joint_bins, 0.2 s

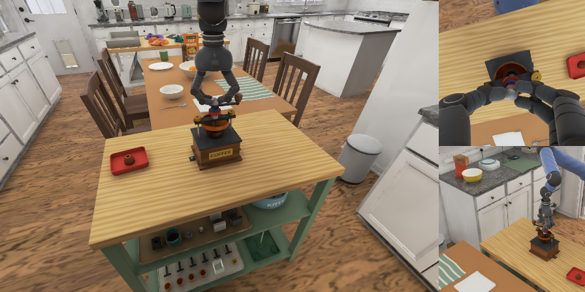R joints 126 19 -109 95 -81 33 74, 761 -18 225, -1 0 -100, 2 100 0, 13, tips 0 -21 158, 15 14 160, -15 15 160. Torso joints 498. Base. Head -3 38. Camera 143 -8 526, 79 -3 -62, -4 -100 0

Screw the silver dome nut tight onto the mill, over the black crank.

129 128 126 128 129 129 194 0 128 128 128 128 128 128 128 128 128 128 128 128 128 128 128
